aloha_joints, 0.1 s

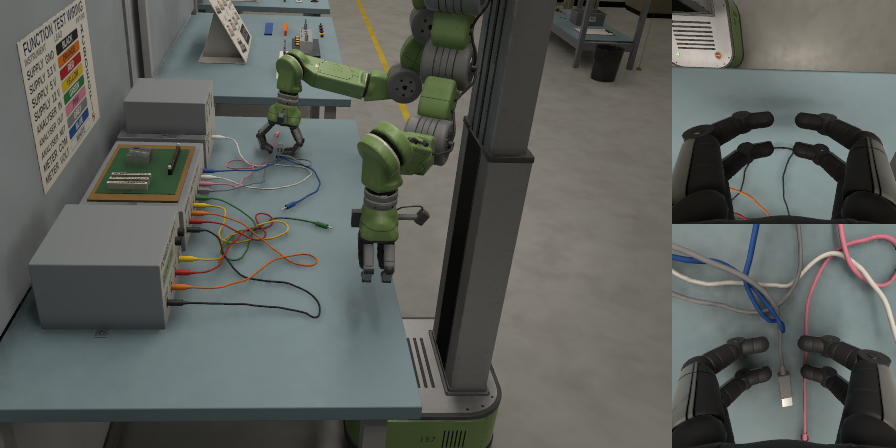R joints 6 -11 16 96 151 114 145, 444 -196 3, 16 13 -98, 98 -14 14, 28, tips 18 -22 130, 18 22 131, -18 26 133, -18 -22 130. L joints 64 -5 31 88 119 149 -35, 250 544 86, 0 0 -100, -1 100 0, 20, tips 18 18 131, 18 -18 130, -18 -19 130, -18 18 131. Torso joints 818. Base. Camera 411 1590 781, -7 -87 -49, -100 5 5
[1.117, -0.089, 0.536, 1.533, 2.077, 2.604, -0.607, 0.16, 0.018, 0.018, 0.131, 0.018, -0.018, 0.130, -0.018, -0.019, 0.130, -0.018, 0.018, 0.131, 0.099, -0.188, 0.274, 1.684, 2.635, 1.985, 2.536, 0.22, 0.018, -0.022, 0.130, 0.018, 0.022, 0.131, -0.018, 0.026, 0.133, -0.018, -0.022, 0.130, 0.818, 0.000, 0.000, 0.000]

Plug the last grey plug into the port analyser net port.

[1.116, -0.089, 0.535, 1.533, 2.077, 2.604, -0.606, 0.16, 0.018, 0.018, 0.131, 0.018, -0.018, 0.130, -0.018, -0.019, 0.130, -0.018, 0.018, 0.130, 0.097, -0.193, 0.270, 1.690, 2.641, 1.969, 2.547, 0.22, 0.018, -0.022, 0.130, 0.018, 0.022, 0.130, -0.018, 0.024, 0.131, -0.018, -0.022, 0.130, 0.817, 0.000, 0.000, 0.000]
